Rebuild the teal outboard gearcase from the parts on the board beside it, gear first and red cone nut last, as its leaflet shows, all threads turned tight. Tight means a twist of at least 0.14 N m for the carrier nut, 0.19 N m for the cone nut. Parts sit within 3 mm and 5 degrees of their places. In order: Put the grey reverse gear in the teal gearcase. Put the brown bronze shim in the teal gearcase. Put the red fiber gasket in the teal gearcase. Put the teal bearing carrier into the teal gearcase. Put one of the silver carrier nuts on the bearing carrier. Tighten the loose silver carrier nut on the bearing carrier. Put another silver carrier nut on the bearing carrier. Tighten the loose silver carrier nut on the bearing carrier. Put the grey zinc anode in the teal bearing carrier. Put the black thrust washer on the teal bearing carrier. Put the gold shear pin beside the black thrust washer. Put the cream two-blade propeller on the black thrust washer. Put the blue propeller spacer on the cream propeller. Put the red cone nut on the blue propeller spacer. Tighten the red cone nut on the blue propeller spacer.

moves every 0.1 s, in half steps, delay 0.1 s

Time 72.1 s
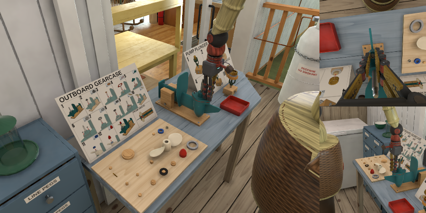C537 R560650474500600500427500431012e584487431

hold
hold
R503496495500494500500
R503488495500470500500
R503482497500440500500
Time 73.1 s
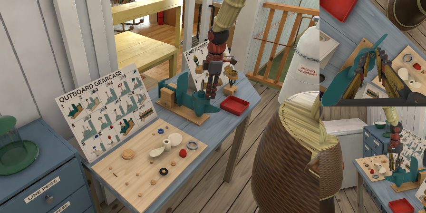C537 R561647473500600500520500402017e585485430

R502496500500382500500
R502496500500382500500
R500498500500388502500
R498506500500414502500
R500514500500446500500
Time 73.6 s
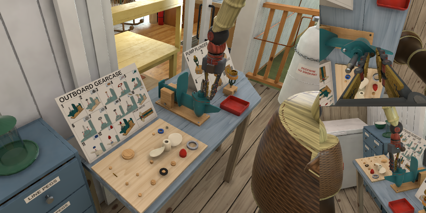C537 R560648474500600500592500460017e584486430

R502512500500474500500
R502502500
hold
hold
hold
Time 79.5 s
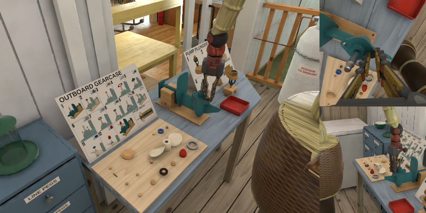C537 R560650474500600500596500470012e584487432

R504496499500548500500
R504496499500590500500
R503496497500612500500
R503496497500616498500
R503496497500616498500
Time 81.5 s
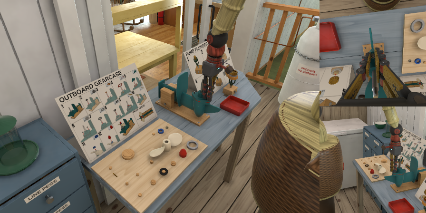C537 R560650474500600500428500431011e584487431

hold
hold
R502496500500494500500
R504488499500470500500
R503480497500440500500
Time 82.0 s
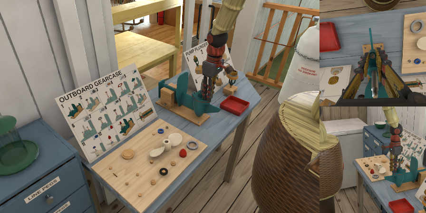C537 R560650474500600500430500428017e584487431

R505482497500412500500
R505492497500392500500
R503498497500384500500
R502498500500382500500
R502496500500380500500
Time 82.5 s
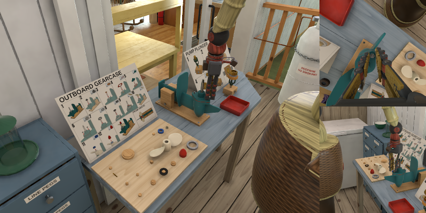C537 R561648473500600500509500400017e584485430

R502496500500380500500
R502496500500382500500
R500498500500388500500
R498506500498414500500
R500514500498446500500
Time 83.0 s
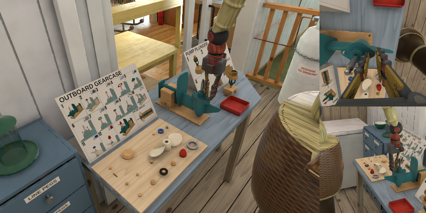C537 R561648474500600500590500456017e584486431

R500512500500474502500
hold
hold
hold
hold
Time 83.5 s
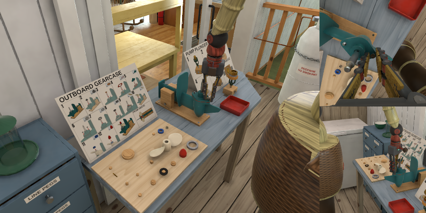C537 R560650474500600500596500472017e584487431

R502496500500502500483
hold
R502498500500502500500
R502498500500502500500
R504498499500502500500
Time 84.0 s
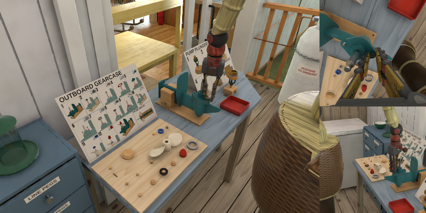C537 R560650474500600500596500471015e584487432

R503496497500510500500
R503496497500548500500
R503496497500590500500
R503496497500612500500
R503496497500616500500
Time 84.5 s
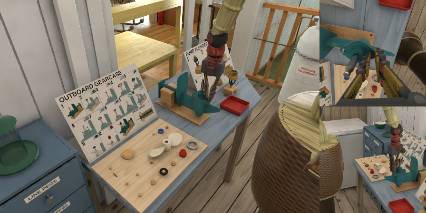C537 R560650474500600500575501434011e584487431

R503496497500616498500
R503496497498616498500
R503496497498616500500
R503496497500616500500
R503496497500616500500
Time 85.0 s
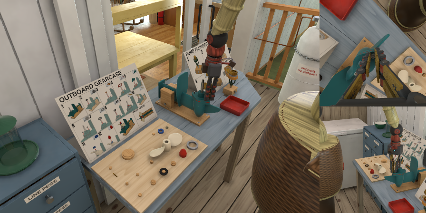C537 R560650474500600500482500402010e583487431

R503496497500608500500
R503496497500570500500
R502496498500528500500
R502496498500506500500
hold
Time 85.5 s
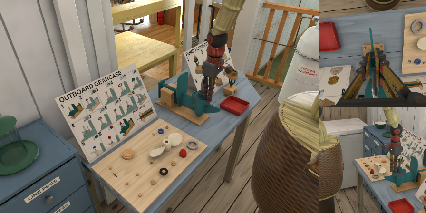C537 R560650474500600500428500431010e583487431

hold
R502496498500500500510
R502496498498500500507
hold
hold
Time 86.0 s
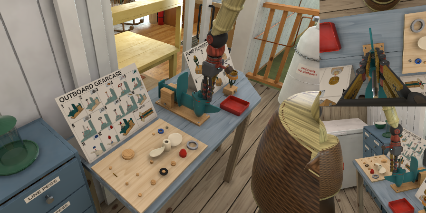C537 R560650474500600500427500431010e583488432

hold
hold
R502496500500494500500
R504488499500470502500
R503480497500440502500
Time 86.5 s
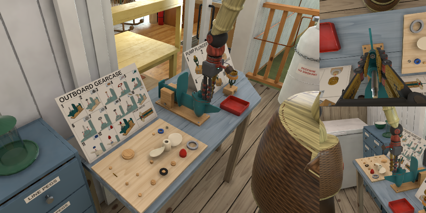C537 R560650474500600500430500429017e584487431

R505482497500410500500
R505490497500392500500
R504496499500384500500
R502498500500382500500
R500498500500380500500
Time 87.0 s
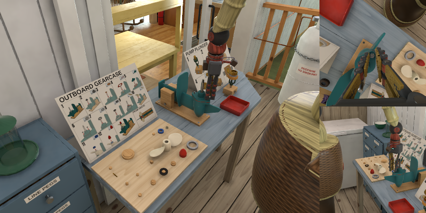C537 R561648473500600500509500400017e584486430

R502498498500380502500
R502496500500382502500
R500498500500388502500
R498506502500414500500
R500514500500446500500
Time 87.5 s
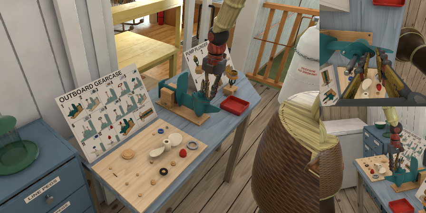C537 R560648474500600500590500456017e584486431

R502510500500474500500
hold
hold
hold
R502498498500502500482
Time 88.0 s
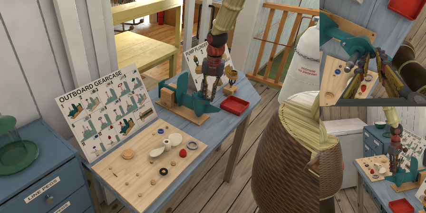C537 R560650474500600500596500472017e584487431

hold
R502498500500502500500
hold
R502496500500504502500
R503496497500512500500
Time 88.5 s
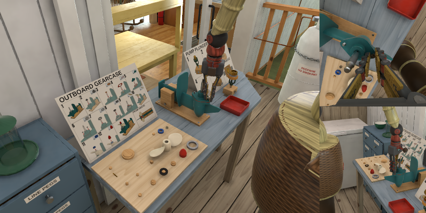C537 R560650474500600500596500471012e584488432

R503496497500548500500
R503496497500588500500
R503496497500610500500
R503496497500616498500
R503496497500616498500
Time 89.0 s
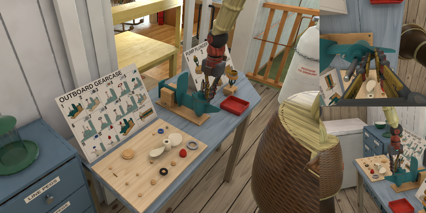C537 R560650474499600500560501420011e584488431

R503496497500618500500
R503496497500618500500
R503496497498616500500
R503496497498616500500
R503496497500610500500
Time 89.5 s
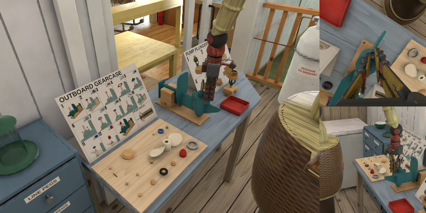C537 R560650474500600500463500407010e584488431

R503496497500572500500
hold
hold
hold
R502496498498500500510
R502496498498500500507
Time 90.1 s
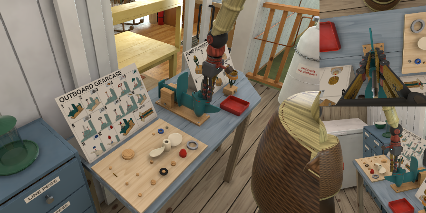C537 R560650474500600500428500431010e584488431

hold
hold
hold
hold
R504492499500484500500
